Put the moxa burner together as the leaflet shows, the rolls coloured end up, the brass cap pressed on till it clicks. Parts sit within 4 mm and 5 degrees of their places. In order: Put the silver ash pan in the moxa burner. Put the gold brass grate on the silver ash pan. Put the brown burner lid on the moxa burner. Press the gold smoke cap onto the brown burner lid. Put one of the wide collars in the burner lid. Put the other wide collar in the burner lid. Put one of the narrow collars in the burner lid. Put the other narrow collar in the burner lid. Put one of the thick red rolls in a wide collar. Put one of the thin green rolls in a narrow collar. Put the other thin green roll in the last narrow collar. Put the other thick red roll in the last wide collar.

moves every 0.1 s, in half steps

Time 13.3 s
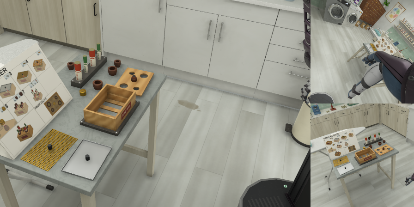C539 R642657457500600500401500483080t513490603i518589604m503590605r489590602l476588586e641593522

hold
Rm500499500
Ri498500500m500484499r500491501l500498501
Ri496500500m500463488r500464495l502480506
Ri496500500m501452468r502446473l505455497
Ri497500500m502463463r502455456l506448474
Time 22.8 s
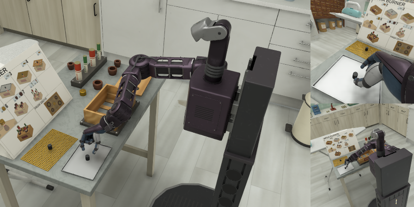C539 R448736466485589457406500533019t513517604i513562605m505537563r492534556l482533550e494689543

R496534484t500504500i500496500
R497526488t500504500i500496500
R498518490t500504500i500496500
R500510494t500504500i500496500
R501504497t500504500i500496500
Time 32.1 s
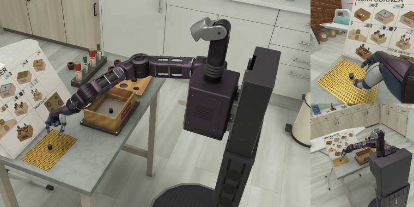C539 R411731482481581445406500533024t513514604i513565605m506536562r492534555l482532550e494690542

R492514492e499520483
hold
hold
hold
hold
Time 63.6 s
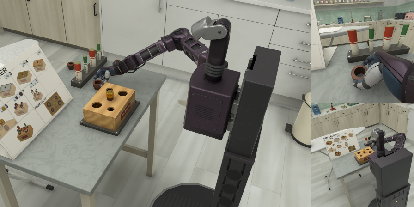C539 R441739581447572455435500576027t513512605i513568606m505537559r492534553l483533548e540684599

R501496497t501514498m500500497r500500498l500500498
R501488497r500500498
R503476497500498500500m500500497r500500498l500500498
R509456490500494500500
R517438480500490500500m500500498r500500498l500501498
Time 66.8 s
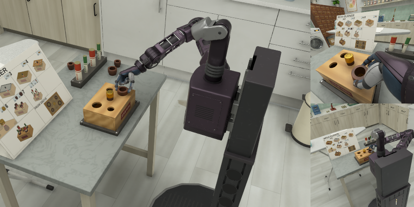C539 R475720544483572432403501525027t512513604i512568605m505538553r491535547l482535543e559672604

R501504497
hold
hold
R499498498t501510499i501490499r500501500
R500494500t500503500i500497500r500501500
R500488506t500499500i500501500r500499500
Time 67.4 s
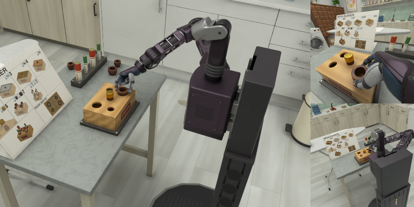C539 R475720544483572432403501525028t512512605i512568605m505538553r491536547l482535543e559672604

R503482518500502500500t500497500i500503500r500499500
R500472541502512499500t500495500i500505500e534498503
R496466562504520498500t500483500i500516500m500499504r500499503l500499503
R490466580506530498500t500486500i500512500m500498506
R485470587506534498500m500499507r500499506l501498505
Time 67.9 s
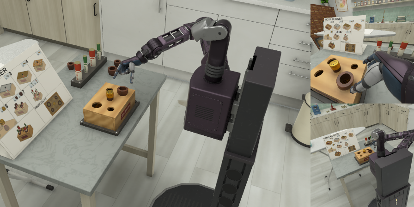C539 R474713558474573437408501540050t512497605i512583606m505536557r491534550l481534545e566671604

R482476592506538498500t501498499m500500505l500500503
R482484590506538498500i500501499m500501504
R482490592506540498500r500500502l500500501
R482496592506540498500r500500502l500500501
R482506592506540498500
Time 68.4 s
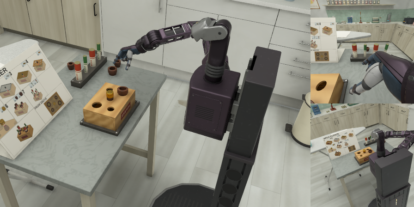C539 R469711583457576452426501567049t513496604i512579607m505537562r491534555l482534548e570672604

R480520591507540495500l500500501e485498500
R480536591505540496500e476500499
R481548588505538496500
R482560586505538496500
R482566581505536496500
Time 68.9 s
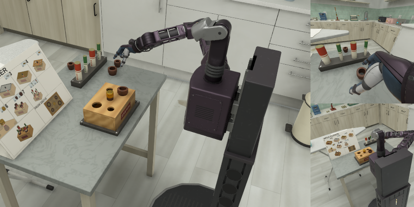C539 R464722606447580471452501588049t513496604i512579607m505537562r491534555l481534549e565673604

R485562567503530497500
R489550550503522497500
R494528526
R499510507502506499500
hold
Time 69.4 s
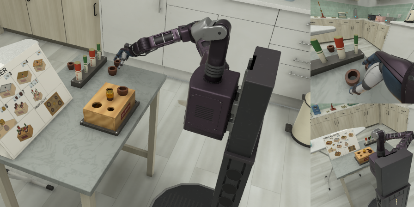C539 R462730616445581479465500594049t513496604i512579607m505537562r491534555l481534549e559676604

R501498497
hold
R494508496t500506500i500502498l501499501
R485522491
R479534487t500506500i500501499
R477534488t500506500i500497499
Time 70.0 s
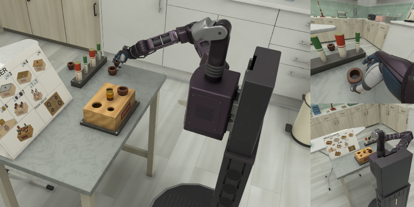C539 R459734614445581479465500594044t513502604i513580605m505537562r491534555l482533550e556678603

R484528492t500505500i500494500
R488520492t500505500i500495500
R493512494t500504500i500494500
Rt500504500i500494500
R499500498
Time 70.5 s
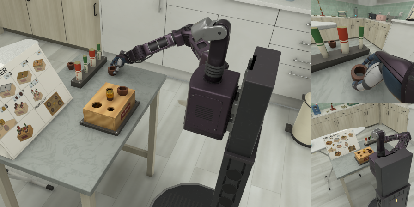C539 R456739613445581479465500594033t513508604i513572605m505537562r492534555l482533550e552680603

Rt500503500i500495500
Rt500504500i500495500
Rt500504500i500495500
Rt500502500i500498500
Rt500506500i501493500m500500499r500500499l500500499
R501498497t500511499i501489499m500500497r500500497l500500498
Rt501512499i501488499l501500498
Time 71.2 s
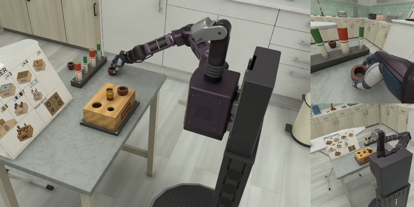C539 R456739613445581479465500594028t513511605i513567605m505537561r492534554l482533549e552680603

Rt501513498i501487498m500500497l501500498
Rt501513498m500500497r500500498l501500498
Rr500500498
R501496497m500500497r500500498l500500498
R501488497
R500474494500498500500m500500498r500500498l500500498e504484500
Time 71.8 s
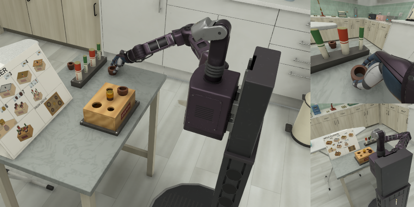C539 R456738613445581479465500594027t513512604i513567605m505537555r492533551l482533546e552680603

R499454483500496500500m500500498r500500498e509472501
R498434470500492500500
R497416458500488500500
R495406448500486500500m500501499r500501499l500501499
R496406439500484500500
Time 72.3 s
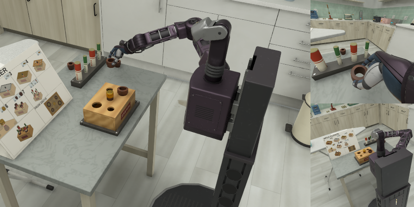C539 R455719604447581475457500590028t513512604i513566605m505537553r492534549l482533544e555672603

R495410431500482500500
R494424418500478500500
R493440405500474500500r500501499l500501499e490464491
R491456397500470500500
R492468393500470500500
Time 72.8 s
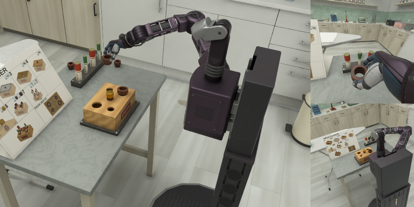C539 R454704582453581464439500579028t513512604i513566605m505538553r492535547l482535543e553663601

R490480389500470500500
R492488388500470500500r499501499
R492494388500470500500
R491498386500468500500e455484480
R489500387500468500500e451482475
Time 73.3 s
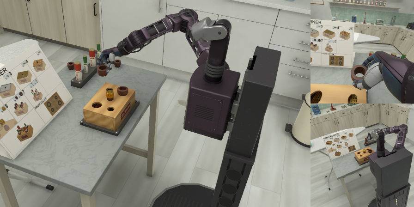C539 R452702554464581454420499560028t513512604i513566605m505538553r491536547l482535543e544660597

R489504387500468500500e447484472
R491508386500470500500
R492516388500470500500
R491532395500472500500
R492544410498476501500
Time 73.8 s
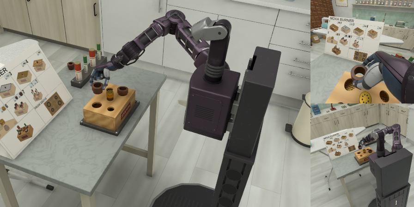C539 R449706527477581447408500538028t513512604i513566605m505538553r491536547l482535543e529659590

R497550441498484501500
R499546468500490500500
R501528487500496500500
R500510496
hold
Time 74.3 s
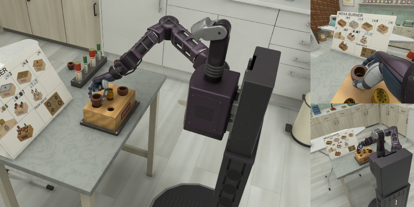C539 R449714521481581445406500533028t513512604i513566605m505538553r491536547l482535543e523665587

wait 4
R500498500
hold
hold
hold
R502502499
R500506500
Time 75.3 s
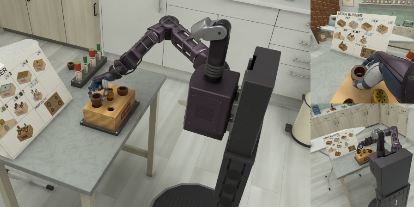C539 R449714521481581445406500533028t513512604i513566605m505538553r491536547l482535543e523665588

R500512500
R500518500
R501522497500502500500
R501522497
R501520497e498506501
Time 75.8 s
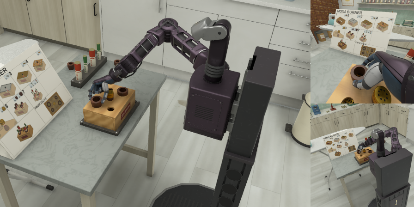C539 R449718521480581445406500533028t513512604i513567605m505538553r491536547l482535543e523668588

R502520499e498510501
R502512499e497508499
hold
hold
hold
R501498497t500507499i500494499
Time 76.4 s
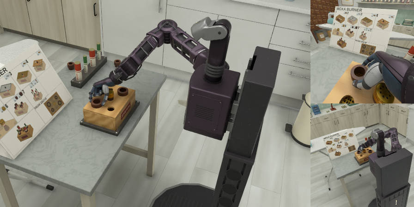C539 R449721522480581445406500534028t513512604i513566605m505538553r491536547l482535543e522669588

R501496497t500499500i500499500
R502494499t500498500i500502500
R500492500t500496500i500504500
R499492498t500492500i500509500m500499502r500500501l500500501
R501492497m500499505r500498505l501498502
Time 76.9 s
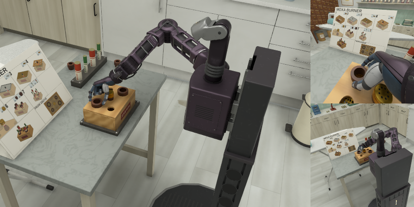C539 R449720522480581445406500534035t513507604i512571605m505538553r491536547l482535543e523668588

R503486503m500498506r500499504l500498504
R505474513500502500500i500501500m500499506l500499503
R508456529500506500500m500500504r500500502l500500502
R511442547500510500500t499500500m500501503l500501503
R515444572498518501500r500500502
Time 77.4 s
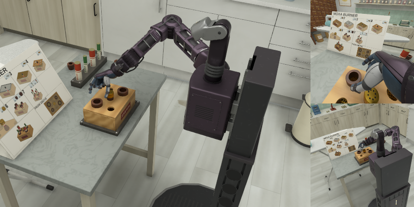C539 R450712528478581446407500537042t513502604i512576605m505536561r491534552l482533547e528663591

R517454593498524501500e570478533
R519470607498526501500t500501500r500500502e575488534
R521480611498528501500
R521488611500528500500r500500502
R521494611500528500500l501499500
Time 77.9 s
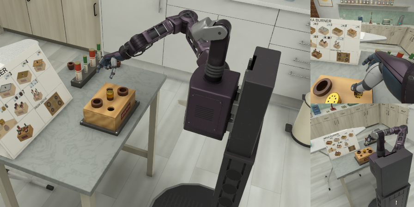C539 R454705552467580450417500555041t512502604i512576605m505537562r491534554l481534549e546662599

R521498611501528502500r500500501
R520500613499530503500e559514516
R520506613499530503500l500500501
R519510611498530501500l500500501
R521518611500528500500
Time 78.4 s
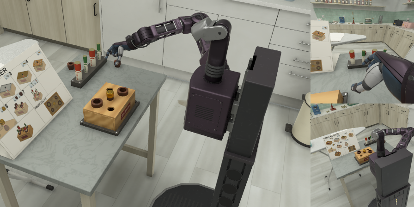C539 R459705581454579459433500574041t512503604i512576605m505537562r491534555l482533549e560666603

R520524609501528502500
R519534607501528502500
R518540605499528503500
R518548599499526503500e514516503
R518556599501526502500
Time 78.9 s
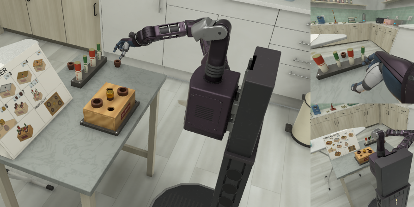C539 R463713609444577470452500588041t512503604i512576605m505537562r491534555l482533550e567672604

R515562593501526502500
R516566589500524500500
R512560575500520500500
R511546556501516502500
R506526530501510502500
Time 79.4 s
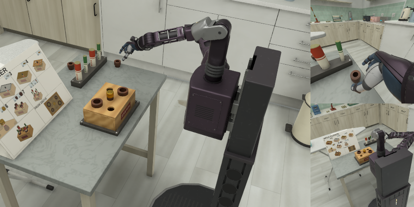C539 R467730632439577481471500596041t512503604i512576605m505537562r491534555l482533550e564677604

hold
hold
hold
hold
R487514495t500505500i500495500
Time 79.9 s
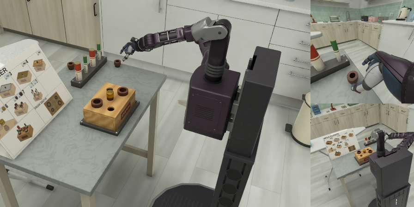C539 R467731634438577482473500596041t512503604i512576605m505537562r491534555l482533550e564678604

R477528492
R472534490
R476528490t500504500i500495500
R484522492t500504500i500495500
R489516494t500504500i500495500
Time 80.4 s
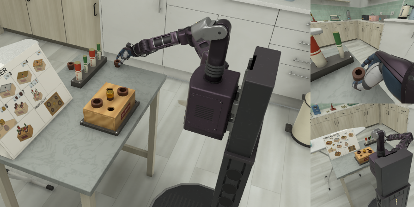C539 R461738632438577482473500596030t512510604i512568605m505537562r491534555l482533550e557681604

R494508496t500504500i500495500
Rt500504500i500495500
Rt500504500i500495500
Rt500504500i500495500
Rt500504500i500495500
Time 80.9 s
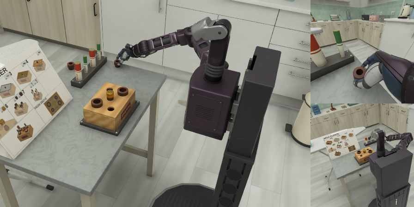C539 R461739632438577482473500596022t512514604i512562606m505537562r491534555l482533550e556682603

Rt500499500i500499500
Rt501504500i501495499
Rt501509499i502491498m500500498r500500498l501500498
Rt501513498i502488497m500500497
R501492497r500500497
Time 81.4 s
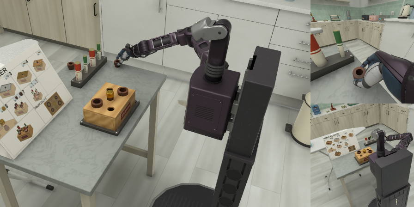C539 R461739632438577482473500596020t513515605i513560605m505537560r491534554l482533549e556682604

R501482497t501513498i501488498m500500497l500500498
R500464489r500500498
R501446476500498500500m500500497r500500498l500500498e513472501
R502426462500494500500i501488497r500500498l501500498
R501412452500494500500
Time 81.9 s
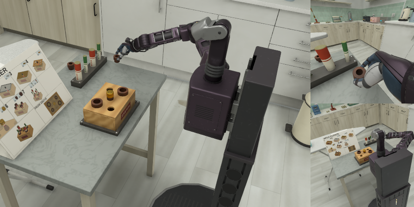C539 R461727627438576481471500596020t513516605i513560605m505537556r492534551l482533546e559677604

R503404445500492500500m500500498r500500498l500501498
R503402440500492500500
R502406434500492500500
R502416428499490498500m500501498r500501498l500501499
R502426417499488498500e505470496
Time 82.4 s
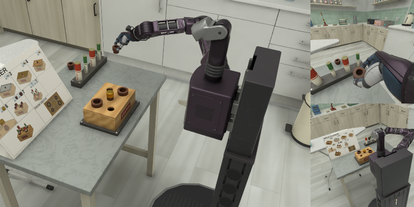C539 R462704611440577477464500593020t513516605i513559605m505538554r492534548l482535544e564670604

R502438406500488500500e500472496
R502450397500486500500e496474495
R502464393500486500500e489476494
R502476391500486500500
R502486386500484500500
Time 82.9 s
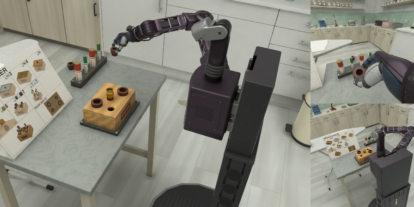C539 R462694586443577471454499589020t513516605i513559605m505538553r492535548l482535543e562663602

R502492386500484500500
R503498388499484498500
R504500386499486498500
R505500387500486500500e451472482
R503498388498484501500e446470475
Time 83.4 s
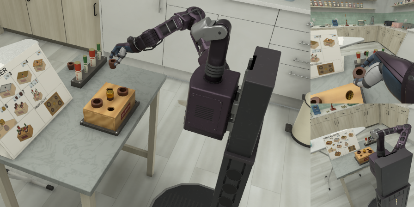C539 R463694557447577464443499582020t513516605i513559605m505538553r492535548l482535543e552658599

R503500388498484501500e443470472
R504504386500484500500
R503508388500486500500
R503518388500486500500e424472449
R502532393500486500500e426468442
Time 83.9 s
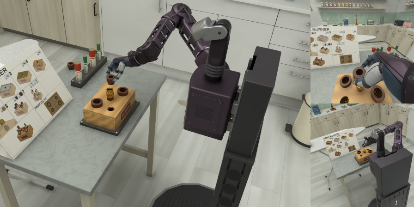C539 R464697529452577458433499575020t513516605i513559605m505538553r492535548l482535543e534651590

R502550408500488500500e429474439
R504570427499490498500e431504449
R503576451499492498500e441526464
R502564473e458540483
R502542488e476532495
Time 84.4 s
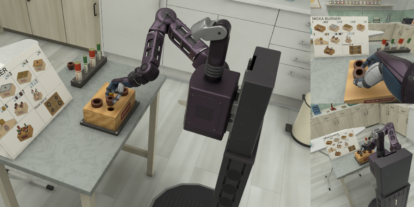C539 R464712516455577454429500570020t513516605i513559605m505538553r492535548l482535543e518652578

Re491516499
hold
hold
hold
R500502500
R498506501
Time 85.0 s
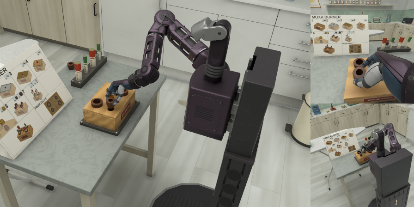C539 R464714516455577454429500570020t513516605i513559605m505538553r492535548l482535543e517654578

R500512500
R501518497
R501522497500498500500
R499522498
R502522499500500500500
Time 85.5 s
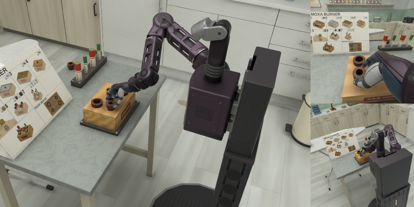C539 R464718516456577454428500569020t513516605i513559605m505538553r492535548l482535543e516658579

R501518497
R501512497
hold
hold
hold
R499496498t500507499i501494499
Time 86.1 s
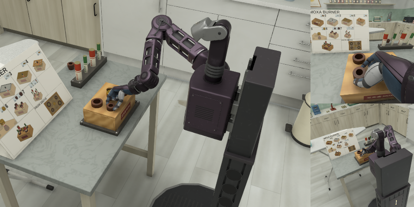C539 R464721516456577454428500570020t513516605i513559605m505538553r492535548l482535543e515660579

R499494498t501500500i500499500
R499494498t500498500i500502500
R501492497t500496500i500504500
R502486499t499490500i500512500m500499502r500500502l500500501
R502474504t499487500i500515500m500499505r500499503l500498502
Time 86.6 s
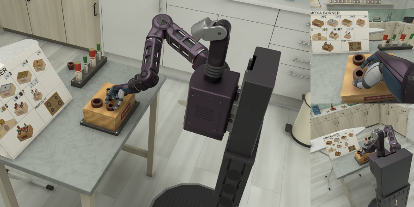C539 R464719516455577454428500570027t513511605i513565606m505538553r492535548l482535543e516659579

R504454514500504500500t500491500m500498506l501497503e525462509
R507436527500508500500m500499506r500499505l501499504e541448515
R511422541500512500500i500501500m500500505r500500504l500500503e559442523
R513416551501516502500l500500502
R516418563499518503500r500500502l500500501
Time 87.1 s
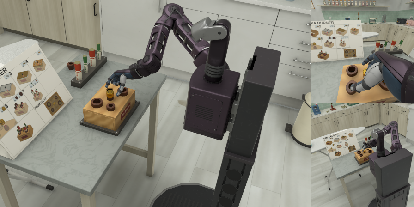C539 R466703525452576457434500575042t513502605i513576606m505536562r492534554l482533548e527648584

R518424573498520501500t500501500l500500501
R518438584498524501500l500500501
R520450589501526502500l500500501e583482526
R521462595501528502500e585484523
R522468599499528503500e582500524
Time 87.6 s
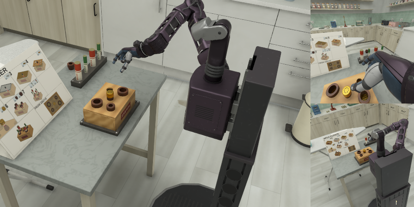C539 R470689544444575466448500586041t513502605i513576606m505537562r492533555l482533549e549643592

R524476603499528503500e575520529
R522482604501528502500e566530528
R522486604501530502500e560534525
R521488602501530502500e554536521
R521488602501530502500e551536518
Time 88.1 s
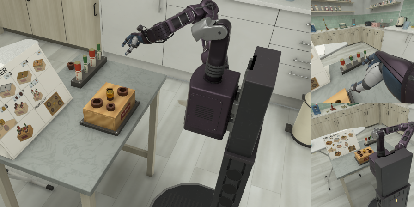C539 R476684574435573482473500596041t513503605i513576606m505537562r492533555l482533549e566650598

R522486604501530502500e545534514
R522488604501530502500e540532512
R520488600502528504500e534530509
R519494585501526502500
R514496564501520502500
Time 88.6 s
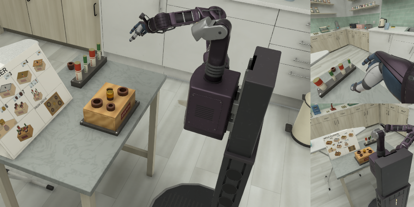C539 R482681600431572498497500600041t513503605i513576606m505537562r492533555l482533549e575657601

R506498534501512502500
hold
R500500500
hold
hold
B499499502
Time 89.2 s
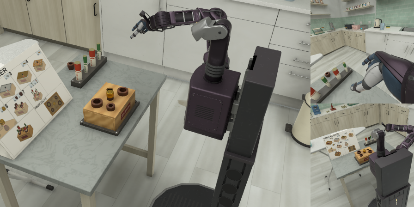C539 R482681605430572501502500600041t513503605i513576606m505537562r492533555l482533549e576659601

B498495506
B495490513
B492484520
B489478527
B487472534
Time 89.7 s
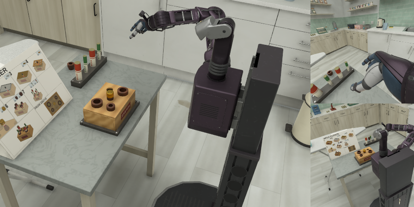C539 R481681604430572498497500600041t513503605i513576606m505537562r492533555l482533549e575659606

B485467541
B483462548
B481457553
B479453558
B477449563
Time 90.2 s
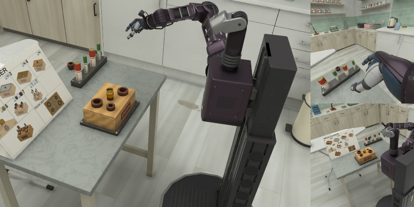C539 R477681603431572487481500598041t513503605i513576606m505537562r492533555l482533549e568659621

B476445568
B475442572
B474439575
B473436579
B472433582
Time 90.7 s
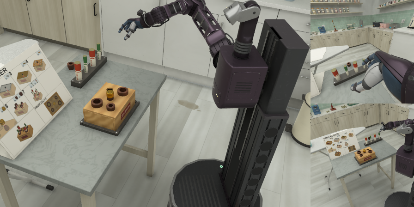C539 R471681599437572470457500590041t513503605i513576606m505537562r492533555l482533549e554659641

B472433582
B471431585
B472431585
B471430585
B472432583
